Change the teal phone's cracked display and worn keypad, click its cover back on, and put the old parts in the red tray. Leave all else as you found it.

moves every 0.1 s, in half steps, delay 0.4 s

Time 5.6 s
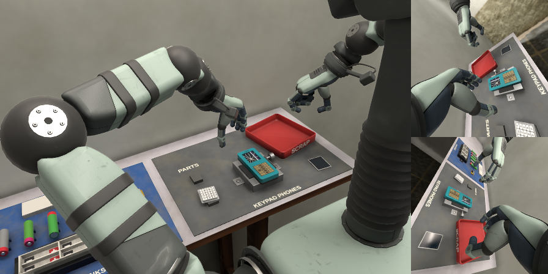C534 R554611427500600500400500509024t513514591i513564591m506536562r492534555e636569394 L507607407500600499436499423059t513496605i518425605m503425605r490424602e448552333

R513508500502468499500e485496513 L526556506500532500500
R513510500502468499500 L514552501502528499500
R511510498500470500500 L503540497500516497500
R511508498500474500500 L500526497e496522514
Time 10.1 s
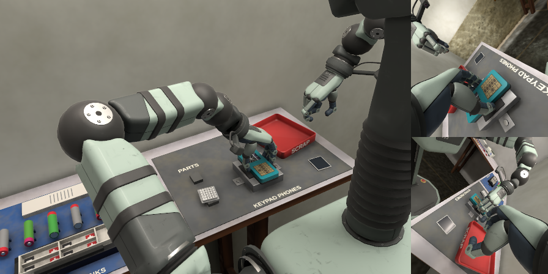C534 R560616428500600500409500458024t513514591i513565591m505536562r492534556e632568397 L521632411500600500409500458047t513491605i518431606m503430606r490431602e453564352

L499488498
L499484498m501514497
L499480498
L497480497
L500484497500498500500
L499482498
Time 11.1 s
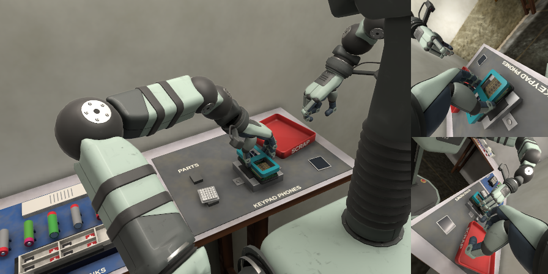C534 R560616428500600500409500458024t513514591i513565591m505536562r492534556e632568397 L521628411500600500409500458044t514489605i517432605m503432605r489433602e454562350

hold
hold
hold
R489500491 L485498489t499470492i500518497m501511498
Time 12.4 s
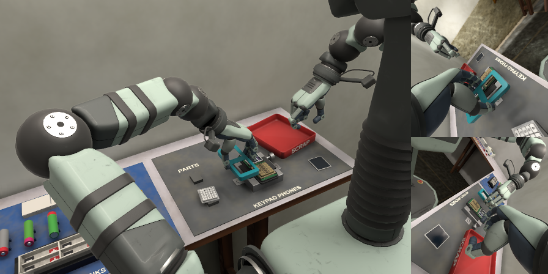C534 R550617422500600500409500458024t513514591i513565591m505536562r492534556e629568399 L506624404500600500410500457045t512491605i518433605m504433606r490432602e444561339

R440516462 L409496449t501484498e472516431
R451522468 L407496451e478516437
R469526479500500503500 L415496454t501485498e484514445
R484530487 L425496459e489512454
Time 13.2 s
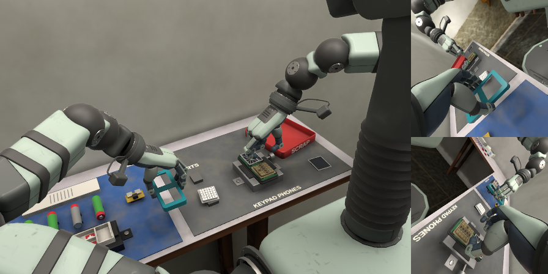C534 R524625406498600499409498458024t513514591i513565591m505536562r492534556e614567407 L467623383501600500409501458046t512491605i518433605m503432606r490432602e428567308

R502500499
hold
hold
hold
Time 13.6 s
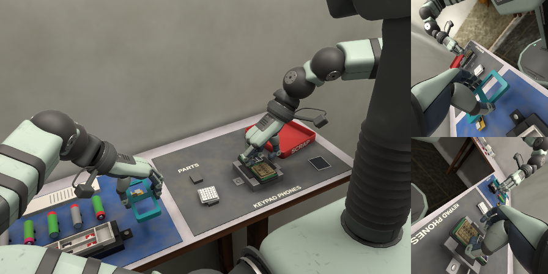C534 R523629406498600499409498458024t513514591i513565591m505536562r492534556e613568409 L456623377500600500409501458046t512491604i518433605m503432606r490432602e427569301

hold
hold
R503498497
L503500500
R503498497
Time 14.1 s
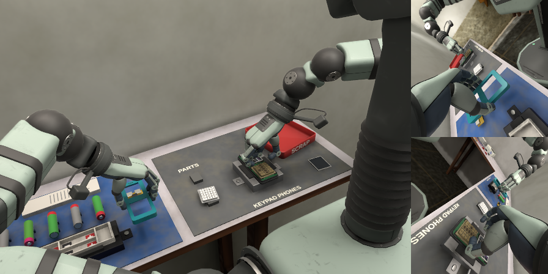C534 R523629406498600499409498458024t513514591i513565591m505536562r492534556e613569409 L455622376500600500409500458046t512491604i518433605m503432606r490432602e427569301

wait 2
R506506495 L503498497
R511512491
R509514492 Lt502485498i499507499
R504512499
R503514500
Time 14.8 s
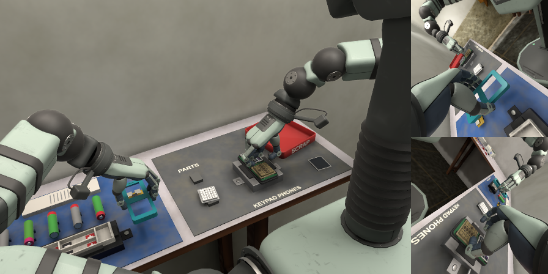C534 R523629405498600499409498458024t513514591i513565591m505536562r492534556e613568409 L455623377500600500409500458046t512491604i518433605m503432606r490432602e427569301

R502514499
R502510499
R502506499 Lt499485499
hold
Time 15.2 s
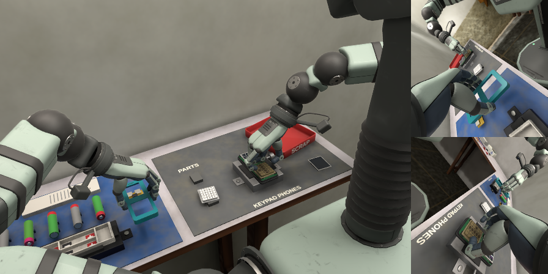C534 R524632404498600499409498458024t513514591i513565591m505536562r492534556e614570409 L455622376500600500409500458046t514491604i517432605m503432606r490432602e427569301

hold
Rt500502500i500499500
Rt501505500i501495501
Rt501508500i501492501
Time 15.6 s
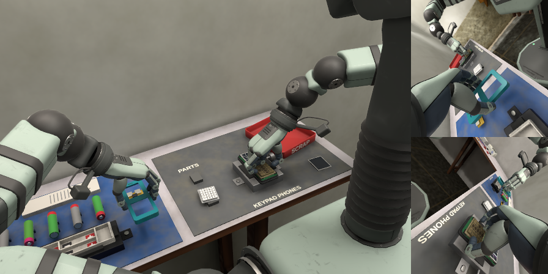C534 R524634405498600499409498458024t513514591i513565591m505536562r492534556e614571409 L455622376500600500409500458046t514491604i517432605m503432606r489432602e427569301

Rt501508500i500495500
Rt500501499i500499499m500500499r500500499 Lt498485498
Rt500502498i500498498m501500497r500500497
hold
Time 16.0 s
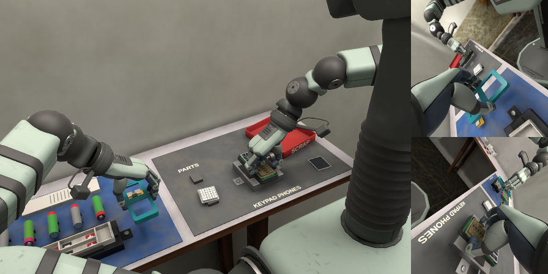C534 R524634405498600499409498458020t513516591i514562592m505536562r492534556e614571409 L455622376500600500409500458046t514491605i517432605m503432606r489432602e427569301

Rt500505499i501495498m500500497
Rt500506499i501494498m500500497r500500498
Rr500500498
Rm500500497r500500498
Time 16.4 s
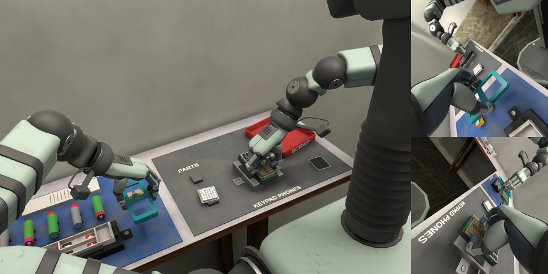C534 R524634405498600499409498458019t514517590i514561591m505537561r492534554e614571409 L455622376500600500409500458046t513491605i517432605m503432606r489432602e427569301

Rr500500498
R502494499m500500497r500500498
R502486499
R502476499m500500498r500501498
R503472503
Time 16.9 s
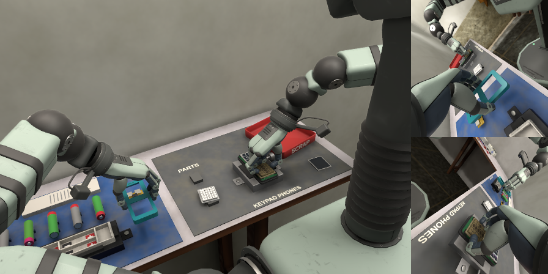C534 R524634405498600499409498458018t514517591i514561591m505537557r492534551e614571409 L455622376500600500409500458046t512491605i517432605m503432606r489432602e427569301

R510476523
R518482551m500501499r500501499
R526488578
R531494594
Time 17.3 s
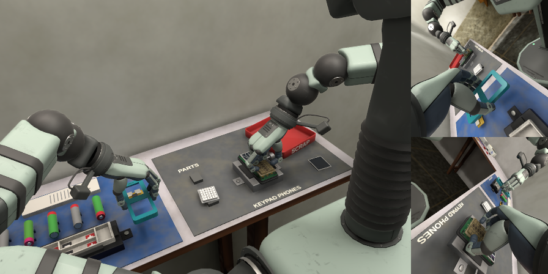C534 R524632405498600499409498458018t514517591i514561591m505537554r492534549e614570409 L455622376500600500409500458046t512491605i517432605m503432606r489432602e427569301

R534500600
R534500600
R534500600
R533504599 Lt501485498i501507500
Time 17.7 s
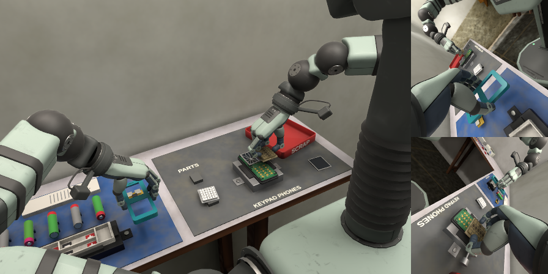C534 R527628414498600499409497458019t514517591i514561591m505537553r492536548e616569408 L455622376500600500409500458046t512491605i517432605m503432606r489432602e427569301

R529520586
R525536568
R514548541
R506550516
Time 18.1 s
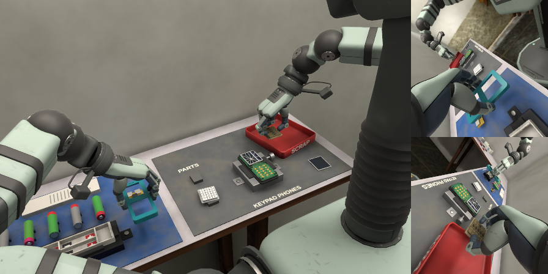C534 R534628436498600499409497458019t514517591i514561591m505538553r492536548e612568409 L455622376500600500409500458046t512491605i517432605m503432606r489432602e427569301

R503538503e498528513
R502524499t500505499i501495499
R502510499t500502500i500498500
R500504497t500499500i500501500
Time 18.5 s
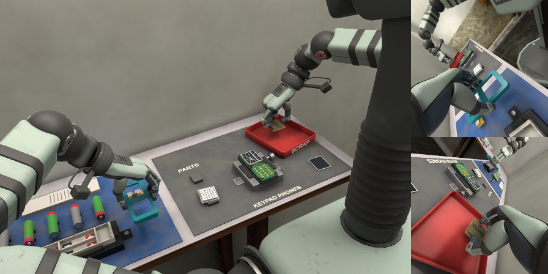C534 R539635451498600498409497458019t514517591i514561591m505538553r492536548e605571412 L455622377500600500409500458046t513491605i518432606m503432606r489432602e427569301

hold
Rt500498500i500502500
R502498499t500497500i500503500m500499503r500499503
Rm500500505r500499504
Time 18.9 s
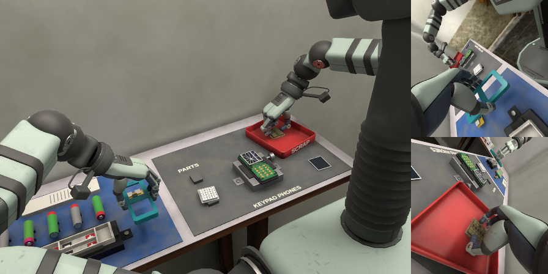C534 R539641452498600499409497458019t514517591i514561592m505538553r492536548e606575414 L455622376500600500409500458046t513491605i518432606m503432606r489432602e427569301

Rm500500505r500498505
Rm500500505r500499505
Rm500500505
Rm500499504
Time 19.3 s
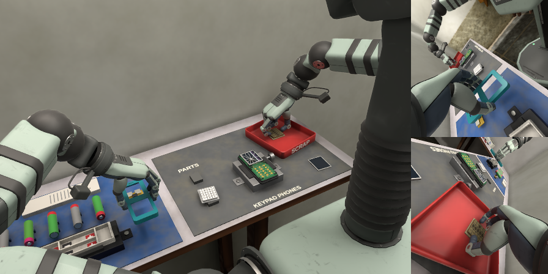C534 R539641452498600499409497458021t513516591i514562591m505537553r492535548e606575414 L455622376500600500409500458046t513491605i518432606m503432606r489432602e427569301

Rr500500501
Rm500500501
hold
R502492499
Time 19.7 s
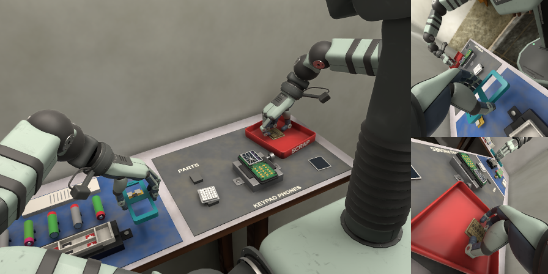C534 R539641452498600499409497458023t514514591i514564591m505537560r492534554e606575414 L455622376500600500409500458046t513491605i518432606m503432606r489432602e427569301

R502486499
R500478497
R499470496t499499500i499502500
R496454490t499498500
R490446479
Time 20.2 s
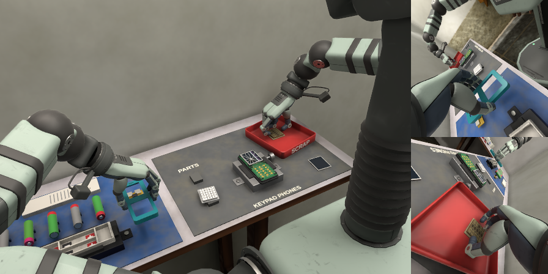C534 R539640452498600499409497458023t514514591i514564591m505537562r492534555e606575414 L455622376500600500409500458046t513491605i518432606m503432606r489432602e427569301

R474456451i500501500
R456474424 Lt499485498i499508499
R447488411
R446496410
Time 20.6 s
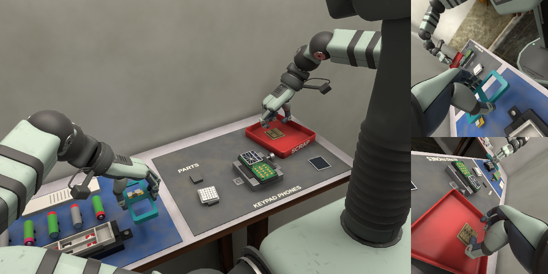C534 R538632450498600499409497458025t513513591i513565591m505537562r492534555e605572413 L455622376500600500409500458046t513491605i518432606m503432606r489432602e427569301

R449498417
R455500423e492508507
R463504436
R472508453
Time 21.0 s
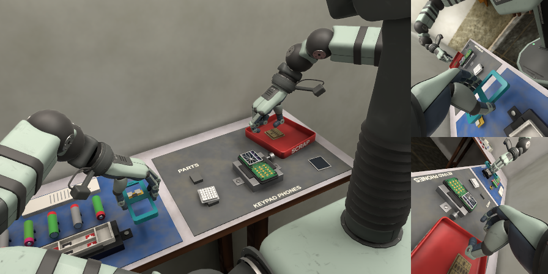C534 R529628435498600499409498458026t513512591i513566591m505537562r492534555e608569410 L455622376500600500409500458046t513491605i517433605m503432606r489432602e427569301

R484510472
R493512485
R499508493
hold
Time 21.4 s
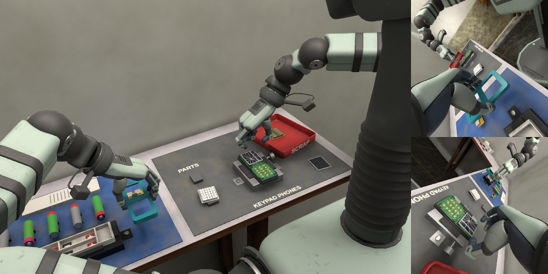C534 R520628421498600499409498458026t513512591i513566591m505537562r492534555e607569411 L455622376500600500409500458046t513491605i517433605m503432606r489432602e427569301

hold
hold
hold
R500508500500502500500
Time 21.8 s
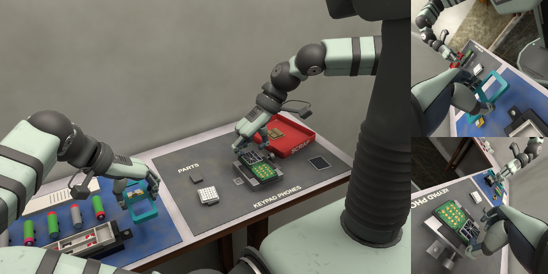C534 R518630418498600499409498458026t513512591i513566591m505537562r492534555e606570412 L455622376500600500409500458046t513491605i517433605m503432606r489432602e427569301

R500516500
R503520500
R504516499
R502512499
R500506497
hold
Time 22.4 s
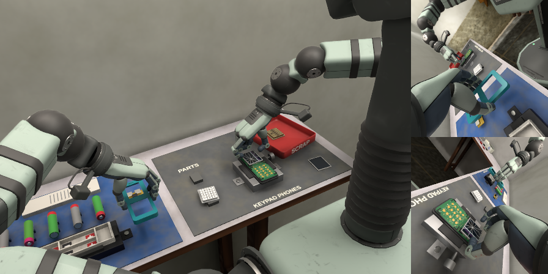C534 R518632418498600499409498459026t513512591i513566591m505537562r492534555e606571412 L455622376500600500409500458046t513491605i517433605m503432606r489432602e427569301

hold
Rt501502500i500498500
Rt501506500i501495500
Rt501509500i501492500
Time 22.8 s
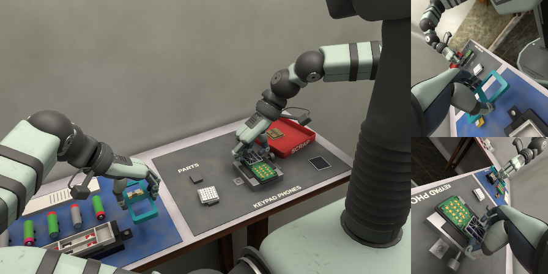C534 R518635418498600499409498459026t513512591i513566591m505537562r492534555e606572412 L455622376500600500409500458046t513491605i517433605m503432606r489432602e427569301

Rt501509500i501495500
Rt500497500i500499500
Rt500500499i500497499m500500499
Rt500501498i501495498m500500497r500500498
hold
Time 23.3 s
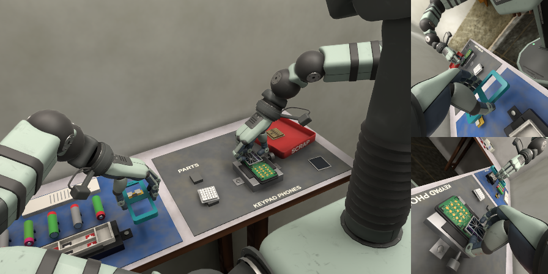C534 R518635418498600499409498459021t513516591i514562592m505537562r492534555e606572412 L455622376500600500409500458046t513491605i517433605m503432606r489432602e427569301

Rt500505499i501495499m500500497r500500497 L502498499
Rm500500497
Rt500504499r500500498
Rm500500497r500500498
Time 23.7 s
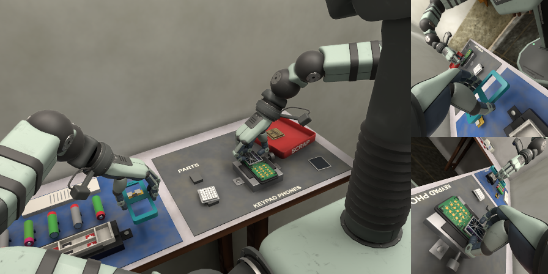C534 R518635418498600499409498459021t514515591i514561592m505537560r492534554e606572412 L455622376500600500409500458046t513491605i517433605m503432606r489432602e427569301

R502494499
R502488499m500500498r500500498
R502478499
R506472500
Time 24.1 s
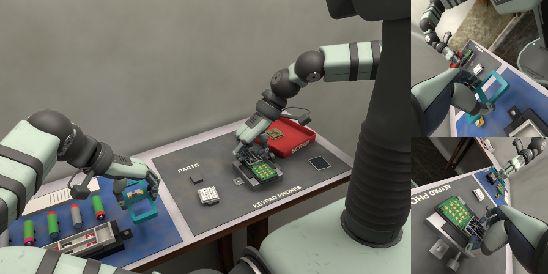C534 R518635418498600499409498459021t514515591i514561592m505537557r492534552e606572412 L455622376500600500409500458046t513491605i517433605m503432606r489432602e427569301

R523472514m500501499r500501499
R542476533
R563486549
R578494560
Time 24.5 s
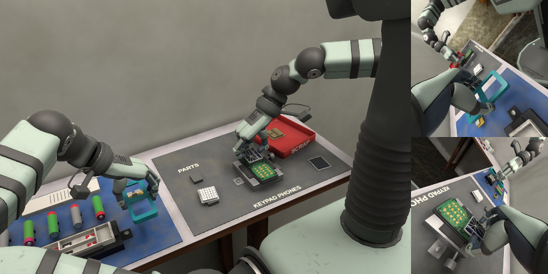C534 R518632418498600499409498459021t514516591i514561592m505537555r492534550e606571412 L455622376500600500409500458046t513491605i517433605m503432606r489432602e427569301

R585500564
R582506564e524508495
R567524553e515516503
R552544539
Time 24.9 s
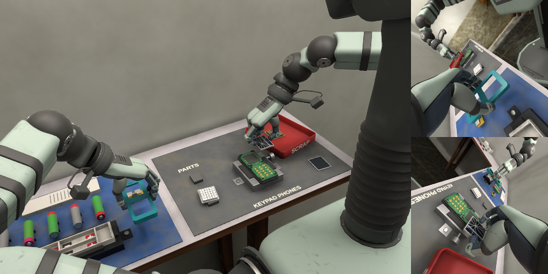C534 R528628426498600499409498459021t514516591i514561592m505538554r492535549e611569410 L455622376500600500409500458046t513491605i517433605m503432606r489432602e427569301

R531552524
R512550508
R503538500
R500524497t500503499i501495498r500501499
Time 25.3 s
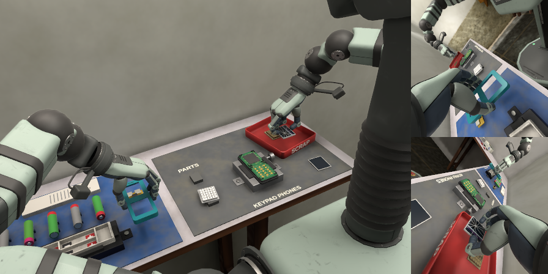C534 R543631438497600499409497459021t514516591i514561592m505538554r492535549e618571408 L455622376500600500409500458046t513491605i517433605m503432606r489432602e427569301

R500510497t500501500i500498500r500501500
R500504497500498500500t500499500i500501500r500499500
Rr500499501
Rt500498500i500502500
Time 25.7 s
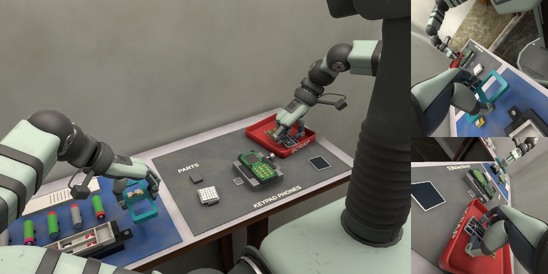C534 R546641440498600499409497459021t514516591i514561592m505538554r492535549e619575410 L455622376500600500409500458046t513491605i517433605m503432606r489432602e427569301

Rt499497500i499504500m500499503r500500502
R502498499m500499505r500499504
Ri499503499m500500505r500499505
Rm500500505
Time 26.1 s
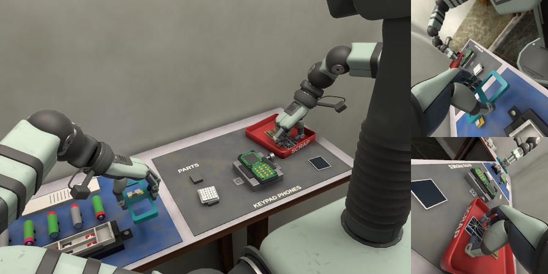C534 R546642440498600499409497458022t514515591i514562592m505538554r492534549e618576410 L455622376500600500409500458046t513491605i517433605m503432606r489432602e427569301

Rr500500503
Rt500501500
Rm500500501
hold
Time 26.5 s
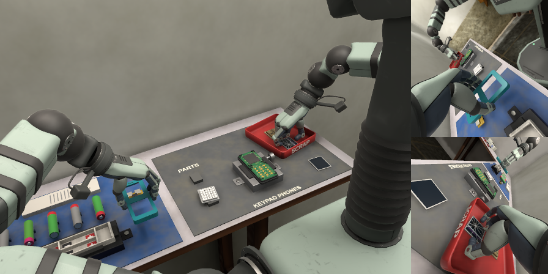C534 R546642440498600499409497458026t513512591i513566592m505537559r492533553e618576410 L455622376500600500409500458046t513491605i517433605m503432606r489432602e427569301

hold
R502494499
R502486499
R500476497
R500468497t500499499
R503456495500502500500
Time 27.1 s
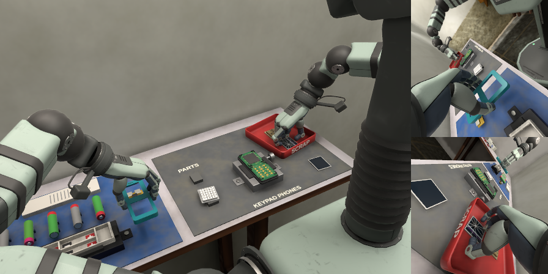C534 R546642440498600499409497458026t513513591i513566591m505537562r492534555e618575410 L455622376500600500409500458046t513491605i517433605m503432606r489432602e427569301

R509448487500504500500t500499500
R525452462500506500500
R544466438500508500500
R555484426500510500500
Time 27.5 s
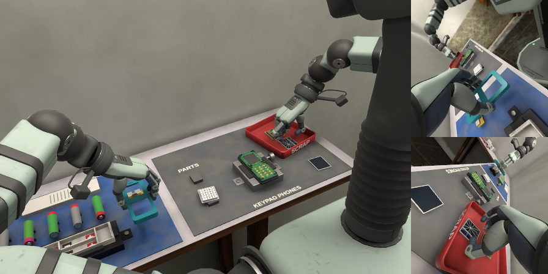C534 R546637440498600499409498458026t513513591i513566591m505537562r492534555e618574409 L455622376500600500409500458046t513491605i517433605m503432606r489432602e427569301

R555498426500510500500e577540460
R544516435500508500500e565548468
R533530450500506500500
R521540469500504500500
